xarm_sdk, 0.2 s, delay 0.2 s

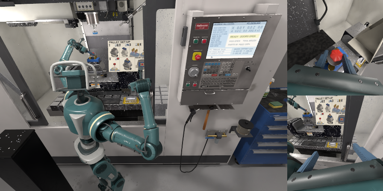R 334 -210 1453, 52 76 -40, 85 -50 17, 110. L 414 633 1444, 76 -7 -65, -8 -100 1, 44. Base. Camera -171 -826 1886, 55 63 -55, 74 -67 -3
right.set_servo_cartesian([333.6, -209.8, 1452.8, 156.6, -64.5, 81.0])
right.set_gripper_position(850)
left.set_servo_cartesian([414.1, 633.2, 1444.0, 179.1, -49.5, -3.8])
left.set_gripper_position(337)
base.move(0.0, 0.0, 0.0)

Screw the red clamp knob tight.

right.set_servo_cartesian([333.6, -210.1, 1452.7, 156.6, -64.5, 81.0])
left.set_servo_cartesian([414.8, 631.3, 1444.3, 179.5, -49.2, 42.0])
